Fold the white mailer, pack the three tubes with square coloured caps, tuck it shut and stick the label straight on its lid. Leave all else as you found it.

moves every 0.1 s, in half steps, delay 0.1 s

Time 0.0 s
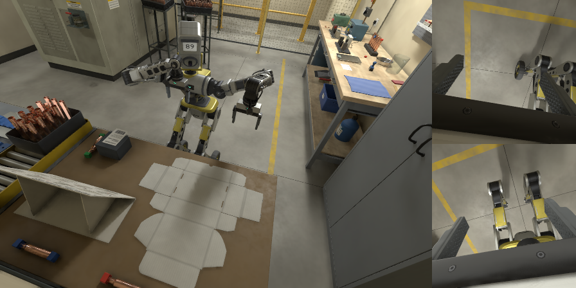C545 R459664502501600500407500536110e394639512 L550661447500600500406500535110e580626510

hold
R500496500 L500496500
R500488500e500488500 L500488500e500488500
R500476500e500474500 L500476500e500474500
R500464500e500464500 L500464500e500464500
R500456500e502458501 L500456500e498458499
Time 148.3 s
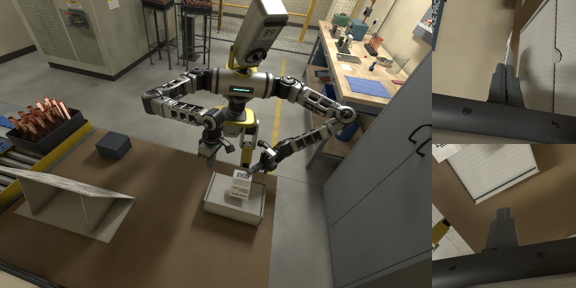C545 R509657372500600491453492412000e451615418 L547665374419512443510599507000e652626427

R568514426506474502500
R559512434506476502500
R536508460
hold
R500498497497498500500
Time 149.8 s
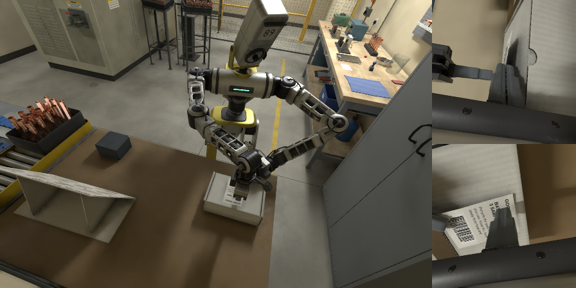C545 R536678351499600498474497404000e493624410 L542677372418512444510599507000e646634422

R500520500500500500500 L500500500
R500512500
R500510500 L500498500
L500494500500500500512
L502492501
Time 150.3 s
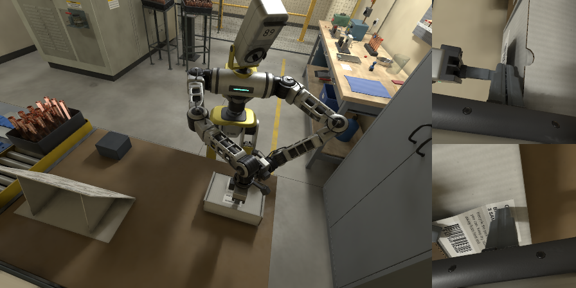C545 R536682351499600497473497404000e493626410 L542678372418512444510599507000e646634422

L503494502
L505496513
L508500530
L514502552
L517506562500500500504e522502524
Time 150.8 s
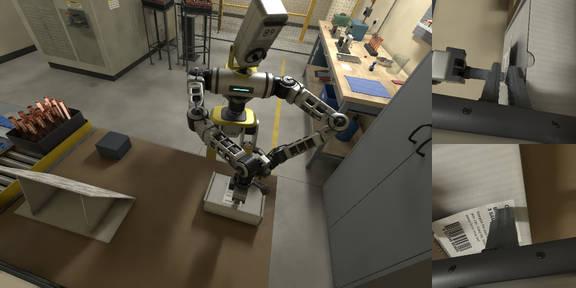C545 R536682351499600497473497404000e493626410 L543676375418512444510599507012e648633423

L512522538e509508511
L501534508
L495532489
L494518484
R503510507e493500500 L498508489
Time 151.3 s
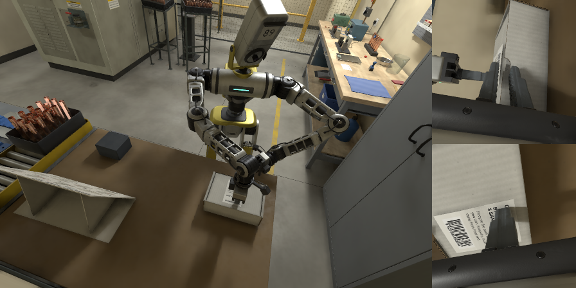C545 R536682351499600497473497404000e493626410 L545682383418512444510599507016e649636426

R504510518e482498497
R510512534
R514512549
R517512559
R519514566
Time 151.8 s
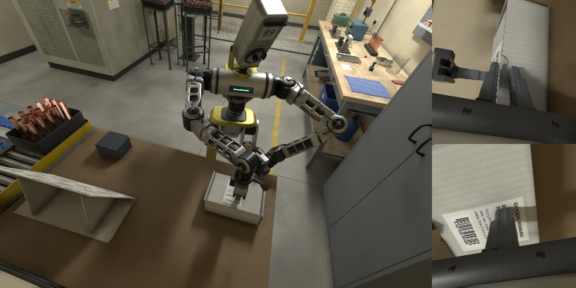C545 R537682355499600496473496404000e487626409 L545683382418512444510599507016e649637425

R519514566
R519514566
R517514559
R512512548
R509512531
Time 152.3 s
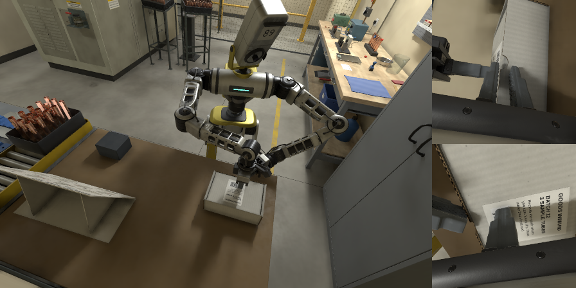C545 R542683370499600495473495404000e480627410 L545683382418512444510599507016e649637426

R506508516
R503494507e500492500 L500498500
R499470502e498476499 L501494508
R483436500 L505476521
R464414509 L508454533
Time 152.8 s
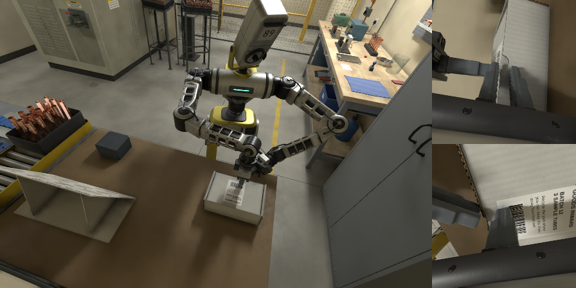C545 R542682374499600497473497404000e479625410 L545683382418512444510599507016e650637426

R436412518 L508434533e526462521
R413420526500500500540 L507428527500500500540e525456520
R396440529500500500540 L503436520500500500540
R399460528502500501540 L502452514500500500535
R436480518502500501529 L501472506
